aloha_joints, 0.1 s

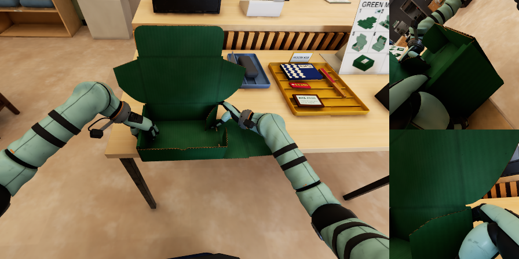R joints 32 28 -8 87 100 -49 15, 596 -131 815, 6 88 -47, 96 8 27, 69, tips -1 2 102, 17 81 106, 3 86 105. L joints 60 38 -39 85 112 -91 -22, 535 84 794, 0 0 -100, 4 100 0, 10, tips 12 -27 104, 18 -49 104, 3 -50 103. Torso joints 168. Base. Head -8 39. Camera 188 -13 1275, 60 -11 -79, -14 -99 3
[1.052, 0.660, -0.672, 1.482, 1.950, -1.584, -0.389, 0.13, 0.012, -0.027, 0.104, 0.018, -0.049, 0.104, 0.003, -0.050, 0.103, 0.558, 0.485, -0.135, 1.521, 1.744, -0.858, 0.259, 0.86, -0.001, 0.002, 0.102, 0.017, 0.081, 0.106, 0.003, 0.086, 0.105, 0.168, 0.000, 0.000, 0.000, -0.140, 0.689]

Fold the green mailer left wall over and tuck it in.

[1.036, 0.656, -0.668, 1.471, 1.939, -1.575, -0.414, 0.07, 0.013, -0.032, 0.102, 0.017, -0.050, 0.105, 0.003, -0.050, 0.103, 0.534, 0.516, -0.132, 1.571, 1.647, -0.831, 0.470, 0.89, -0.008, 0.002, 0.100, 0.017, 0.085, 0.105, 0.003, 0.086, 0.105, 0.166, 0.000, 0.000, 0.000, -0.138, 0.688]
